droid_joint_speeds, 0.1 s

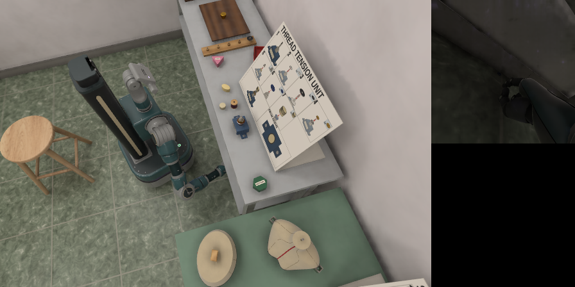R joints -15 41 -5 93 -8 -36 63, 464 -419 9, 25 -11 -96, 86 -43 27, 0, tips 32 78 95, 29 110 121, 5 40 64, -10 38 58, -22 37 55. Torso joints 24. Base. Camera 0 -874 1690, 20 40 -89, 85 -52 -5

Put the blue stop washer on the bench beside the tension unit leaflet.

[0.37, -0.01, -0.16, -0.31, 0.13, 0.04, -0.13, 1.00, 0.000, 0.000, 0.000, 0.000, 0.000, 0.000, 0.000, 0.000, 0.000, 0.000, 0.000, 0.000, 0.000, 0.000, 0.000, -0.002, 0.000, 0.000, 0.00]
